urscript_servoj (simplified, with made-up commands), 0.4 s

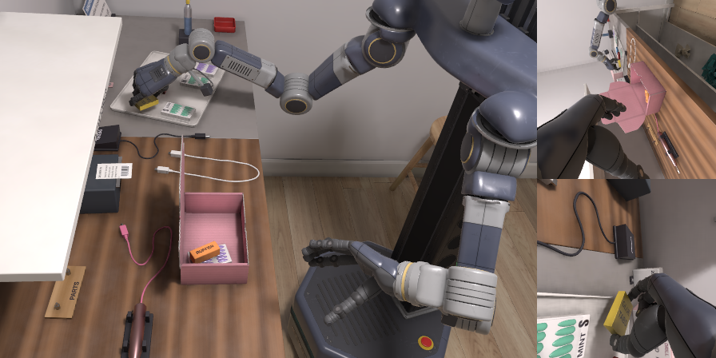R joints 40 46 -25 73 19 -66 -49, 633 -461 44, 22 -53 -82, 93 38 0, 35, tips 15 12 124, 15 82 125, 7 43 68, -10 40 60, -21 39 55. L joints 62 43 -20 98 88 -104 -112, 476 331 185, 83 -15 -53, 17 99 0, 96, tips 15 12 123, 21 -106 124, 4 -106 125, -13 -107 122, -28 -104 102. Torso joints 464. Base. Camera 802 763 904, -31 -66 -68, -94 34 10
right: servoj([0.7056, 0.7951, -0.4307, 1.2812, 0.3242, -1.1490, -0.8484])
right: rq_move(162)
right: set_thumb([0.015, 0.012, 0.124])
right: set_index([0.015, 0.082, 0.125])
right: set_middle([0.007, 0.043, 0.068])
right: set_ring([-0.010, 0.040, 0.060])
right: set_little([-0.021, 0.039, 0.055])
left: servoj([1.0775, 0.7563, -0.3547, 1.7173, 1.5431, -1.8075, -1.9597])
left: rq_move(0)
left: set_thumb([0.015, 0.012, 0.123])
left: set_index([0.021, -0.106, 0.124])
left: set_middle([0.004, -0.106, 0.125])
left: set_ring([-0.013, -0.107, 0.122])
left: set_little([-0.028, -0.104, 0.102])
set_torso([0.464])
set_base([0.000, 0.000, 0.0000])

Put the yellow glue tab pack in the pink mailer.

right: servoj([0.6220, 0.6714, -0.5203, 1.5819, 0.1810, -1.3188, -0.6480])
right: rq_move(201)
right: set_thumb([0.016, 0.024, 0.123])
right: set_index([0.016, 0.070, 0.124])
right: set_middle([0.007, 0.043, 0.065])
right: set_ring([-0.010, 0.041, 0.058])
right: set_little([-0.021, 0.040, 0.053])
set_base([0.000, 0.000, -0.0002])
